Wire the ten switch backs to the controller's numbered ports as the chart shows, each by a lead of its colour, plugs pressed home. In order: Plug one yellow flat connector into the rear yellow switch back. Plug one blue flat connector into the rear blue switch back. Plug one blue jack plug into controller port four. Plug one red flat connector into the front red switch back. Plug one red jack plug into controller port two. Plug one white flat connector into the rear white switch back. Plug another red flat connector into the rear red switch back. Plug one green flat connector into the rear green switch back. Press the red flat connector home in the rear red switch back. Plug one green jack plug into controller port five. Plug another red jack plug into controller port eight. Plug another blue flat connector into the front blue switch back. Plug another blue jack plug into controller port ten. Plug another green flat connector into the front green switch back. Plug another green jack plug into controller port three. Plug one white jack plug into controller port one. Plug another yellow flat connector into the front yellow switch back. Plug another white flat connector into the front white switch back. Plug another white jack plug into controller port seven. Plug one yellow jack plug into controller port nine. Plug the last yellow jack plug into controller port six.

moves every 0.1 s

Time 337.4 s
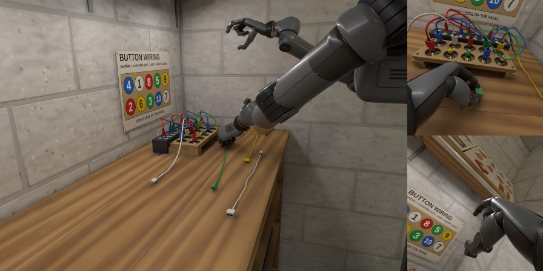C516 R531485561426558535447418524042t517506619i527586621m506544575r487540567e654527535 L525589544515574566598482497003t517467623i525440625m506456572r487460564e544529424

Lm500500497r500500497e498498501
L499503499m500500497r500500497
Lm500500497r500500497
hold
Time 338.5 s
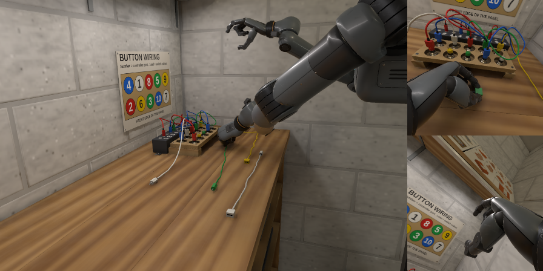C516 R531485561426558535447418524042t517506619i527586621m506544575r487540567e654527535 L525589544515574566598482497002t516467623i525440625m506455564r486458557e543528425

L499498499e495496500
L499491499499500501500e489490500
L499482499498501502500t505481494i498518493
L500473499496504504500t506488497i499512496m500500499r500499499
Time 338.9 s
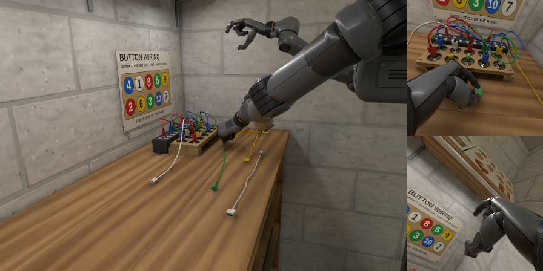C516 R531485561426558535447419524042t517506619i527586621m506544575r487540567e654527535 L524584544514576564599484497002t514466623i525440625m506455564r486457557e540525424

L500465499494508508500t506490498i499510497
L499459499491512513500
L498456498489515517500t504488497i499512496
L498458498487517519500t504486496i499514495e479468500
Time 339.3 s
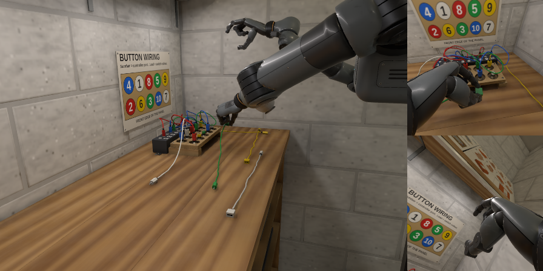C516 R531485561426558535447418524042t517506619i527586621m506544575r487540567e654527535 L524566543508586551598504479003t516467624i525439625m506455563r486457556e532518423

L498463498486519519500t504484495i499516494
L498472498486520517500t504482494i499518493
L499482499484520515500t503484495i498516494
L499491499483520514500t503490497i499511496
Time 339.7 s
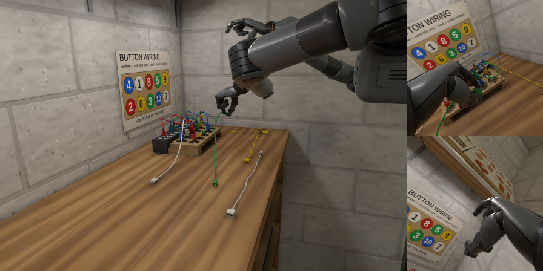C516 R531485561426558535447418524042t517506619i527586621m506544575r487540567e654527535 L523556541496596529583519448003t516467624i525439625m506455563r486457556e526505425

L499497500482520514500e499476509
L499501500482520515500
L500502499483521516500t503488496
L501503498485521518500t503489497
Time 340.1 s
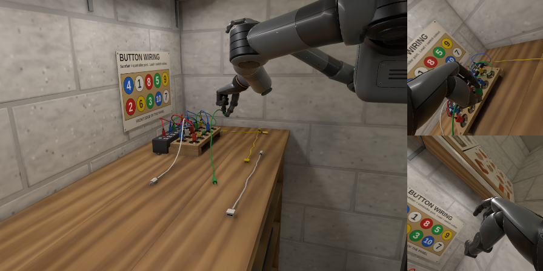C516 R531485561426558535447419524042t517506619i527586621m506544575r487540567e654527535 L522557540482598510562519424003t517467624i525439625m506455563r486457556e526496429

L501503498487521520500
L501503498489521521500e501486505
L501503497492520521500
L501503496494520522500
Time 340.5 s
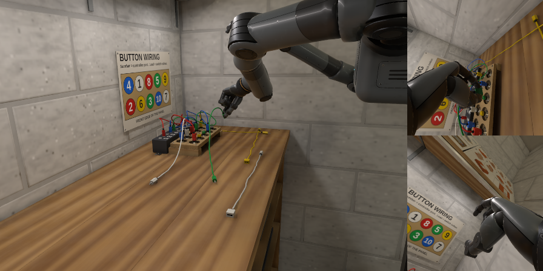C516 R531485561426558535447419524042t517506619i527586621m506544575r487540567e654527535 L521558539450587506524520405004t517468624i525439625m506455563r486457556e526490430

L501505496496521522500
L497507496498519521500
L492510497500516518500t503488496e496502495
L486514500501513514500t503489497e498506496
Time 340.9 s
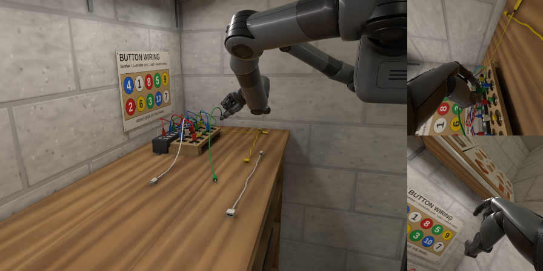C516 R531485561426558535447419524042t517506619i527586621m506544575r487540567e654527535 L519561538430569520492520402003t517467623i525439625m506455563r486457556e525490429

L480518504501509509500e501513499
L476519506501505504500t503488497i499512496m500500501
L472516508t503485496i499514495
L472511508t503483495i499516494
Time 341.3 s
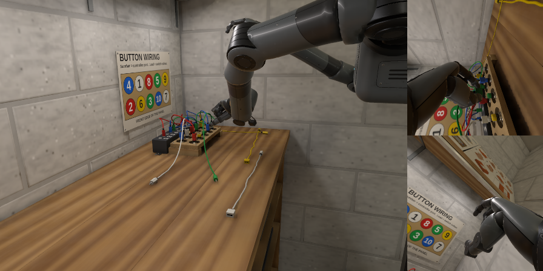C516 R531485561426558535447419524042t517506619i527586621m506544575r487540567e654527535 L509568541428564525484520403003t517467624i525439625m506455563r486457556e526496428

L477506508500500500500t503481494i498518493
L483502506t504479493i498520492
L490501504t505478491i498522490
L494500502t505481493i498519492
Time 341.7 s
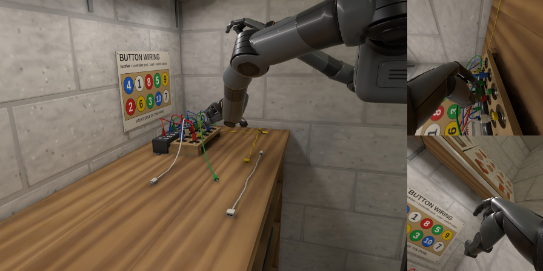C516 R531485561426558535447419524042t517506619i527586621m506544575r487540567e654527535 L501570544428564525484520403002t515466623i525439625m506455564r486457556e528500429

Lt505488496i499513495m500500499
Lt504491497i499511496
hold
Lt503489497
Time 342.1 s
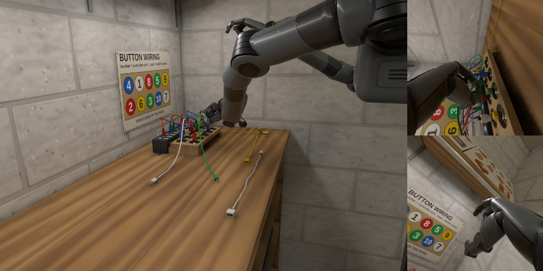C516 R531485561426558535447419524042t517506619i527586621m506544575r487540567e654527535 L500570544428564525484520403004t517468623i525439625m506455563r486457556e528501429

Li499510497
hold
L501501500
L502503500500499501500
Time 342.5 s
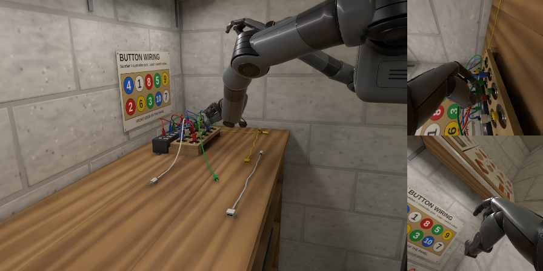C516 R531485561426558535447419524042t517506619i527586621m506544575r487540567e654527535 L501570544428564525484520403003t517467623i525439625m506455563r486457556e528501429

L503504501499499502500
L502503501499499502500e505499507
L501502501500499501500
L500502500
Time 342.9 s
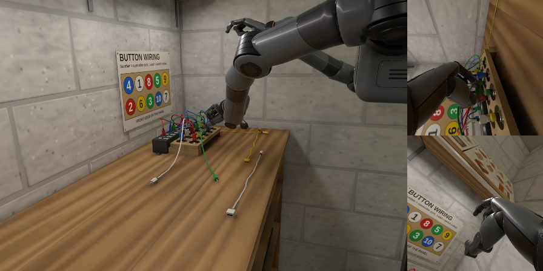C516 R531485561426558535447419524042t517506619i527586621m506544575r487540567e654527535 L501571544426563524486519403003t517467623i525439625m506455563r486457556e530501431

L500503499502500499500
L499503499503500499500
L499503499504500500500
L499503500505500500500t503488497i499512496m500500501
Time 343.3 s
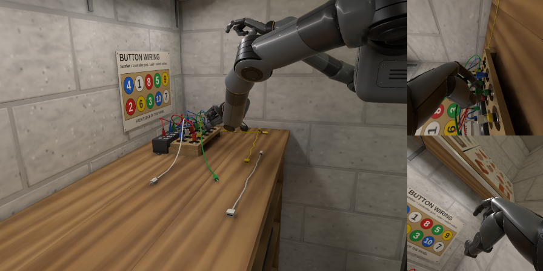C516 R531485561426558535447418524042t517506619i527586621m506544575r487540567e654527535 L501572544426562526486523404003t517467623i525439625m506455563r486457556e530503430

L498503500504500499500t504486496i499515495
L498504500503500499500t504484495i499516494
L498504500503500499500t505482494i499518493
L498505500503500499500t505480493i498520491
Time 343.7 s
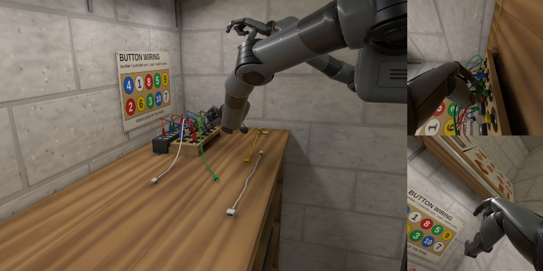C516 R531485560426558535448418524042t517506619i527586621m506544575r487540567e654527535 L501573544427561529486529405003t515467623i525440625m506455564r486457556e530506429

L498504500502500500500t506478492i498522490
hold
hold
hold
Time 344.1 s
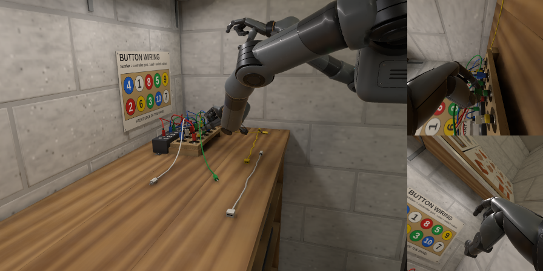C516 R531485560426558535448418524042t517506619i527586621m506544575r487540567e654527535 L501573544426560531486531406002t514466623i525440625m506455564r486457556e530507429

hold
hold
L497505501501500498500
L496507501
L496508500502500498500t509478492
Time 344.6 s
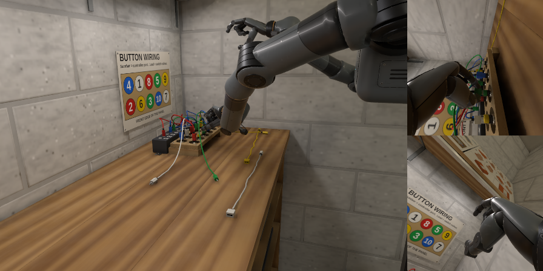C516 R531485560426558535448418524042t517506619i527586621m506544575r487540567e654527535 L501573544427561531487532406002t514466623i525440625m506455564r486457556e530507429

L496509500503500497500
L496510500503500497500
L495510501503500498500
L495508501
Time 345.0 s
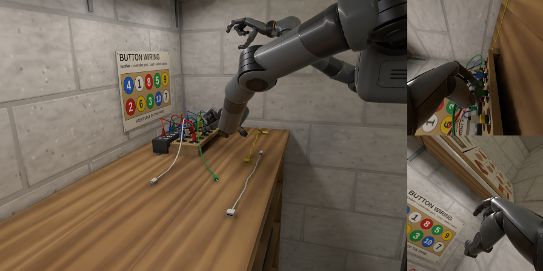C516 R531485560426558535448418524042t517506619i527586621m506544575r487540567e654527535 L501574544429562534488537408002t514466623i525440625m506455564r486457556e531510428

L496509501500500498500
L495509502502500497500
L494509502504500496500
L494509501503500495500t505479492
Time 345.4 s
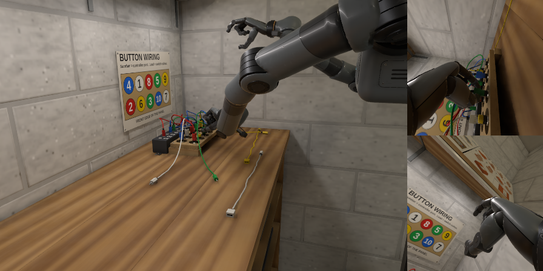C516 R532485560426558535448418524042t517506619i527586621m506544575r487540567e654527535 L500575544430562536489541409002t514466623i525440624m506455564r486457556e531511427

L493509502500500496500
L493507502497501497500
L495505502495501498500
L496504502496500501500
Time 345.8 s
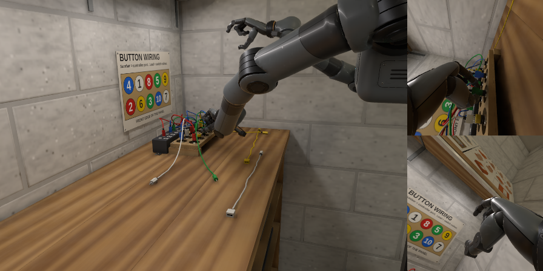C516 R531485560426558535448418524042t517506619i527586621m506544575r487540567e654527535 L500576545434566536490540409001t511465622i525441624m506455564r486457556e531510427

L497504501497500503500
L499502500498500505500
L501499500500499506500
L502496499500499505500
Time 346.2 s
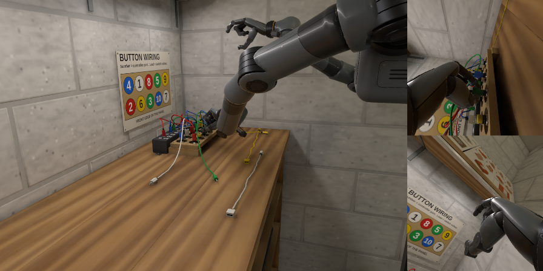C516 R531485561426558535447418524042t517506619i527586621m506544575r487540567e654527535 L500576545430562534488537408001t511466622i525441624m506455564r486457556e531510428

L503495499499500505500
L502495499t507482495i499518493
Lt506480494i498519492
L502496499t506478492i498520491
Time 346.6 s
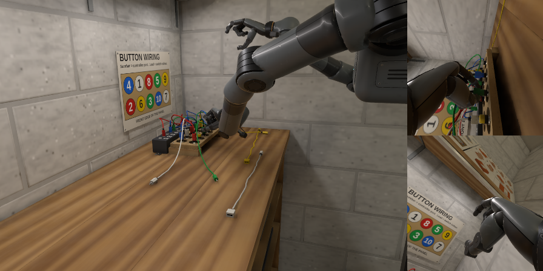C516 R530485561426558535447419525042t517506619i527586621m506544575r487540567e654527535 L500575545427560534486536408002t513467623i525441625m506455564r486457556e531510428

hold
L501499499
hold
hold
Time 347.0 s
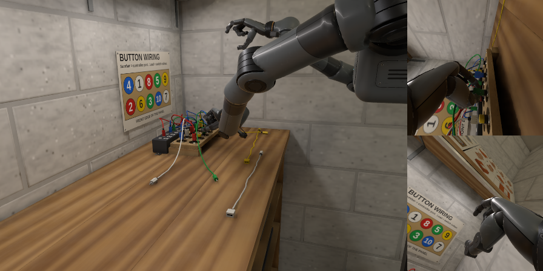C516 R530485561426558535447419524042t517506619i527586621m506544575r487540567e654527535 L500575544427560534486536408001t512466623i525441625m506455564r486457556e531510428

hold
Rt500501499i500498498 Lt505482494i499517493
Rt501507490i500493490 Lt502492498i499507498
Rt500512489i499489489 Lt500501500i500499500
Rt500511492i499490492 L501498499t500501500i500499500
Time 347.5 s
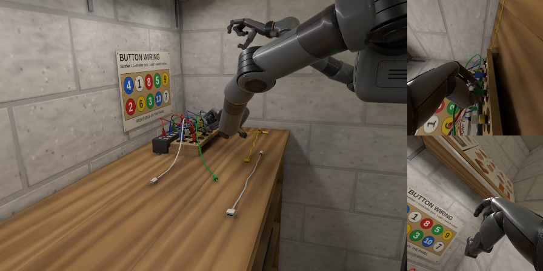C516 R530485561426558535447419524034t517511613i527580614m506544575r487540567e654527535 L500575544427560534486536408003t512467623i525440625m506455564r486457556e531510428

Rt500510497i499490497 Lt500501500i500499500
Rt500510499i499490499 Lt500502500i500498500
Rt501502499i500498499 Lt500505500i500496500
Rt500496500i500499500 Lt503505500i501495500m500501505r500501504
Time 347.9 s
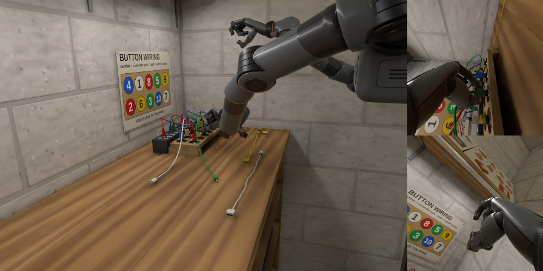C516 R531485561426558535447419524014t517525608i526567609m506544575r487540567e654527535 L501574544427560534486536408008t512470623i525437625m506455564r486457556e531510428

Rt500500499i500496500 Lt504503500i500497500m500502507r500503506
Rt500502500i500496500 Lm500501508r500501506
Rt500504500i500496500 Lt502500500m500500506r500501505
Rt500504500 Lr500501505
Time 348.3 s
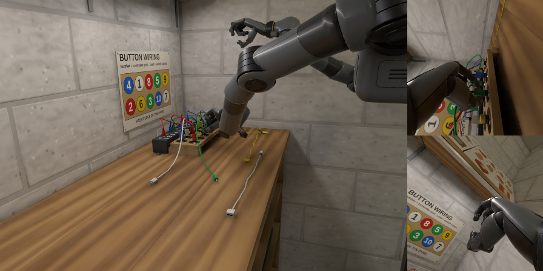C516 R531485561426558535447419524013t517524608i526564609m506544575r487540567e654527535 L501575544427560534486536408011t516473623i525434625m506457573r487459563e531510428

Rt500504500i500499500
Lt501500500m500500501
Rt501503499i500495498m500500498r500500498
Rt500499500i500501500m500500499r500500499
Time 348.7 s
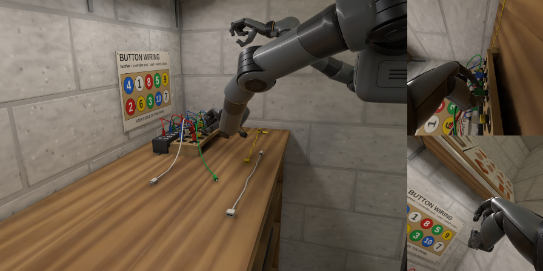C516 R531485561426558535447419524008t518528607i525562608m506544575r487540567e654527535 L501575544427560534486536408011t517473623i525434625m506457574r487460566e531510428

Rt500500499i500499500
Rt499500500i500503501m500500501r500500501 L502498499
L504495498
L506492497
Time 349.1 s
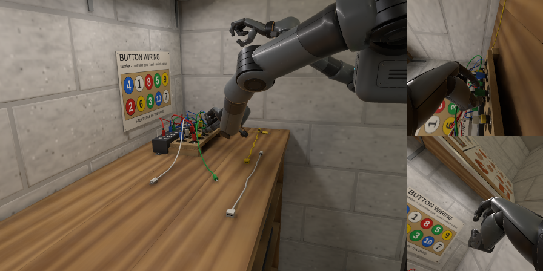C516 R531485561426558535447419524008t517529607i525563609m506544575r487540566e654527535 L501574544427560534486536408011t517473623i525434625m506457574r487460566e530509427

L509490496
L512485495
R500500499 L513478494
R499503496498499500500 L513470493e485476492
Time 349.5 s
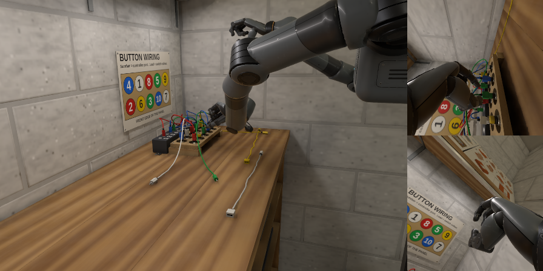C516 R531485561426558535447419524008t517529607i526564609m506544575r487540567e654527535 L506567542427560534486536408011t517473623i525434625m506457574r487460566e525504424

R498506492496497500500 L512464491e484471491
R497513484493493499500 L508457488500499499500e483469487
R495520475489490498500 L504453484501499498500e482467481
R492528467486487496500 L498452476503499495500e480468473
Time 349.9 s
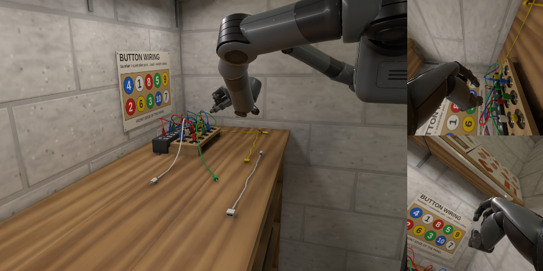C516 R529491554425562521444422528008t517529607i526564609m506544575r487540567e656527534 L510549537428560534487537408011t517473623i525434625m506457574r487460566e518491419

R490533460484484495500 L493454467505498492500e479470463
R489535458483484494500 L489458459508497489500e479478452
R489537457483484493500 L487461453510496487500e482484443
R488536456485484491500 L487465450511496487500e487489439
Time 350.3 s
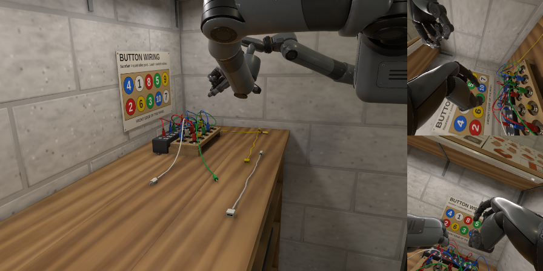C516 R526505537428569492433433532008t517529607i526564609m506544575r487540567e659525534 L507532523435566538495546411011t517473623i525434625m506457574r487460566e509481399

R488537456486485490500 L486466448513496487500e493493435
R488537456487486488500 L486467447514496487500e499496433
R488537457489487487500 L487468448514496487500e506498435
R487536457492488486500 L486467447515496489500e512496433
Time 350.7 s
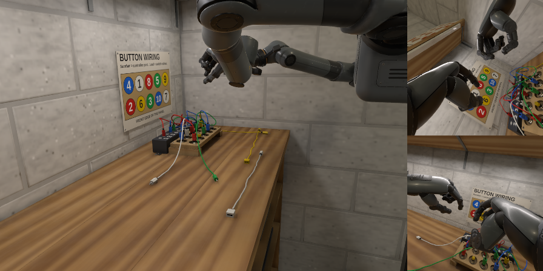C516 R521523515447575461415454526008t517529607i526564609m506544575r487540567e653521539 L501515498447569549512563424011t517473623i525434625m506457574r487460566e508478370

R487537456493489485500 L486468447515496490500
R487536455495490485500 L487467447516496491500
R488537455497492484500 L487469448516496491500
R488537456499494484500 L487468448514497493500
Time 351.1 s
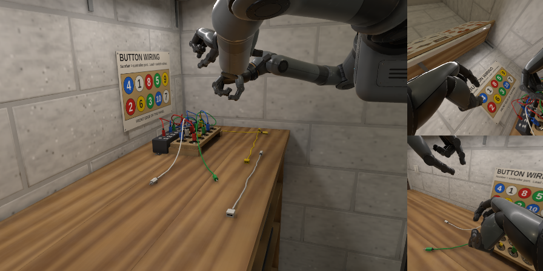C516 R517537497469580449405474517008t517529607i526564609m506544575r487540567e639524540 L497503479452564560524575439011t517473623i525434625m506457574r487460566e519477343

R488538456501495484500 L487467449512498495500
R488540458503496484500 L489470456508498497500
R489541461504497485500 L491474463505499498500
R491541467504499488500 L493481474
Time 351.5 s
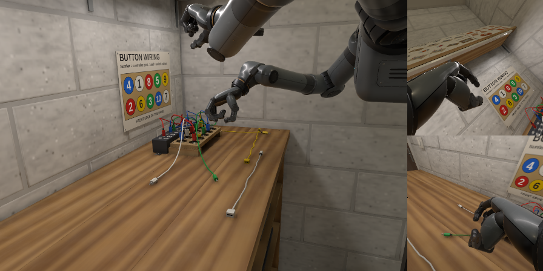C516 R512557477495586450400500509008t517529607i526564609m506544575r487540567e621531535 L492487457454557568531582452011t517473623i525434625m506457574r487460566e535468326

R493541472503499491500 L495488483
R494539477502500495500 L497494492
R495537481501500498500
R497532485
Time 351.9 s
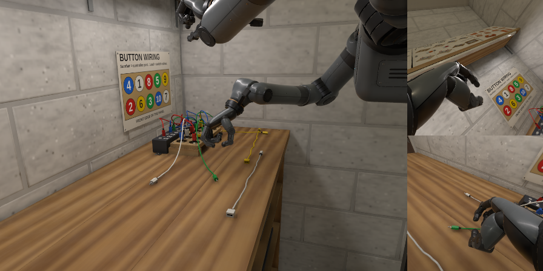C516 R509574466504588453401509508009t517529607i526564609m506544575r487540567e613537527 L490484452455557568531582452011t517473623i525434625m506457574r487460566e541464323

R498528488500500500500
R498520491
R499512494
R500505498
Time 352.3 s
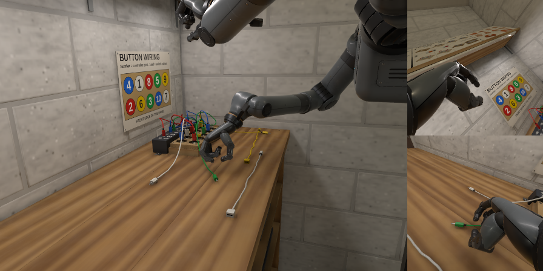C516 R509584462504588453401509508008t517529607i526564609m506544575r487540567e613540523 L490484452455557568532582452011t517473623i525434625m506457574r487460566e541464323

hold
R500500500
hold
hold
R499501498
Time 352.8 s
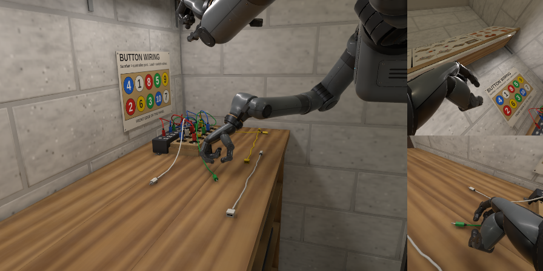C516 R509584462504588453401509508008t517529607i526564609m506544575r487540567e613541522 L490484452455557568532582452011t517473623i525434625m506457574r487460566e541464323

R498503494500499500500
R497507488500497500500
R495509483500496500500
R495511482500497499500
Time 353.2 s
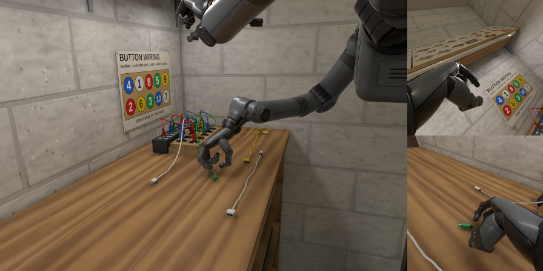C516 R507587457506588453401509505008t517529607i526564609m506544575r487540567e610542520 L490484453455557568532582452011t517473623i525434625m506457574r487460566e541464323

R495511485500497499500
R497511490
R499510495
R500508499
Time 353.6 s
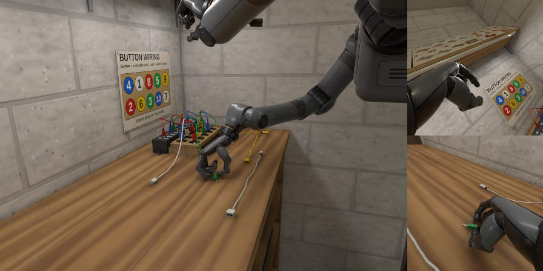C516 R506592452508588453401510502008t517529607i526564609m506544575r487540567e607543517 L490484452455557568532582452011t517473623i525434625m506457574r487460566e541464323

R500505500
R500503500
hold
hold
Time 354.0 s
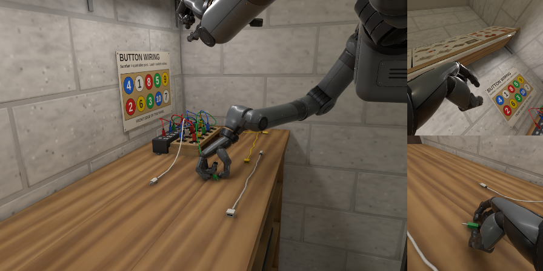C516 R506593452508588453400510502008t517529607i526564609m506544575r487540567e607543516 L490484452455557568532582452011t517473623i525434625m506457574r487460566e541464323

Rt500500501
R501500500500499500500t501501501i500499500
R500500500500497500500t500504500i499495500
R500500500500496500500t500504500
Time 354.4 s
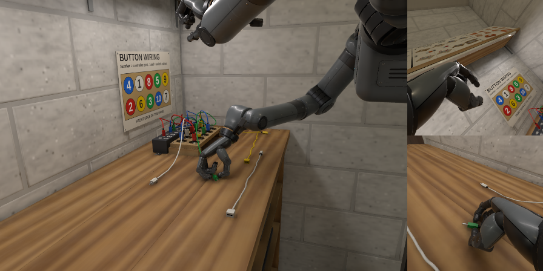C516 R506593452509588454400510499005t517531607i525561609m506544575r487540567e606543517 L490484452455557568532582452011t517473623i525434625m506457574r487460566e541464323

R499502501500497500500i500495500
R500504501500498500500t500502500i500495500
Rt500497500i500499500
Rt500502499i500496498m500500499r500500499
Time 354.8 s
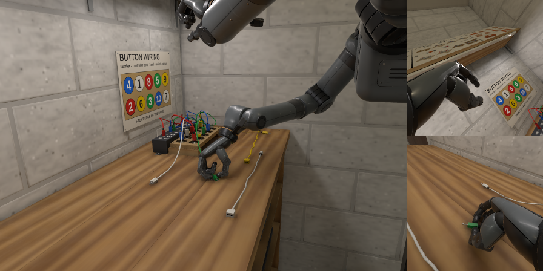C516 R506593452510588454400509497002t518532607i525558609m506544575r487540567e605542517 L490484452454557568531582453011t517473623i525434625m506457574r487460566e541464323

Rt501508497i499491495m500500497r500500497
Rt501513495i499487493
Rt501511496i499490494m500500497r500500497
Rt501508497i499492496m500500497r500500497
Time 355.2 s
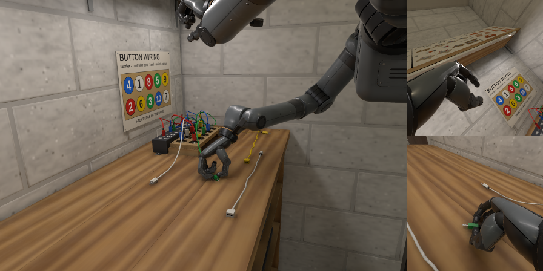C516 R506593452510588454400509497000t517533606i525556608m506544571r487540563e605542517 L490484452455557568531582453011t517473623i525434625m506457574r487460566e541464323

Rt502509497m500500497r500500497
Rt502510497i500491496m500500497r500500497
hold
Rt502511496i499490494m500500497r500501498
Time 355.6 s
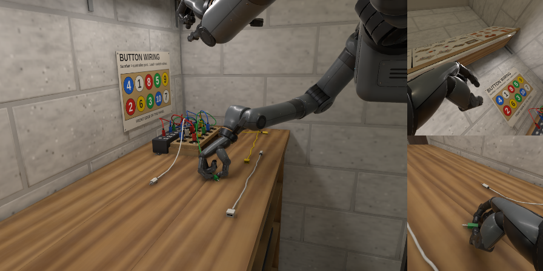C516 R506593452510588454400509497000t517533607i525555608m506544568r487540560e605542517 L490484452455557568531582452011t517473623i525434625m506457574r487460566e541464323

hold
R500501500t502513495i499488493m500500497r500501498
R500498501
R500489502
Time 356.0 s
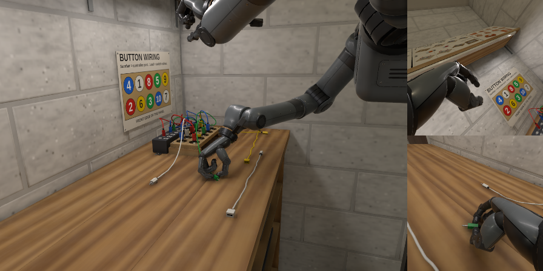C516 R506593452510588454401510497000t516534607i525555609m506544565r487542558e605542517 L490484452455557568532582452011t517473623i525434625m506457574r487460566e541464323

R499479503501501501500t502511495i499489494m500501499r500501499
R496468507502501501500t502507498i499493497m500501499
R494459512503501500500t502506498r500501499
R491452519504501500500e488481518
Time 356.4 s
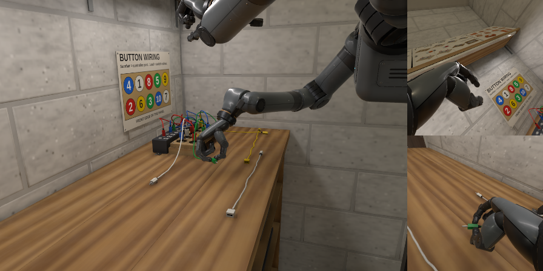C516 R504580456509589456400509498000t516534608i525555609m506545564r486543557e604539521 L490484452455557568531582453011t517473623i525434625m506457574r487460566e541464323

R489449524506502501500t503507497
R487448528507502501500t503509496i500492495
R486451530508503500500t503510495i499490494
R483458534510504501500t503512495i499489493
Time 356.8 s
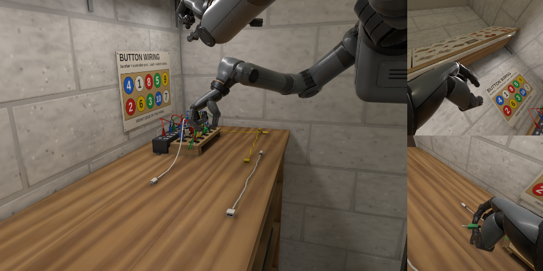C516 R498556470506594467400507504000t516534608i525555609m506545564r486543556e598529528 L490484453455557568531582452011t517473623i525434625m506457574r487460566e541464323

R482468539513504502500t502509496i499492495
R479480545516505503500t502507497i499493496
R476490550518507504500
R475495552519508504500
